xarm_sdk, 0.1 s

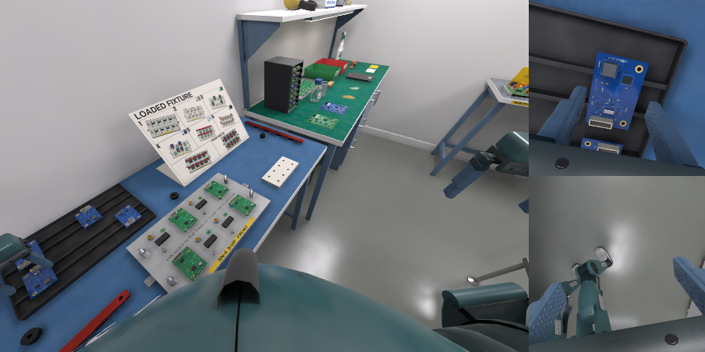R 266 -446 269, 0 0 -100, -39 -92 1, 110. L 296 564 43, 0 0 -100, -76 65 0, 61. Base. Camera 110 -8 532, 70 -7 -72, -10 -99 0
right.set_servo_cartesian([265.9, -445.8, 268.7, 179.7, 0.1, -22.8])
right.set_gripper_position(850)
left.set_servo_cartesian([295.8, 564.5, 42.9, 179.9, 0.1, -130.6])
left.set_gripper_position(471)
base.move(0.0, 0.0, 0.0)

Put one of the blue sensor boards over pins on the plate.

right.set_servo_cartesian([266.0, -445.8, 268.7, 179.8, 0.2, -22.8])
left.set_servo_cartesian([297.6, 562.1, 30.1, 179.9, 0.0, -130.1])
base.move(0.1, -0.1, 0.0)
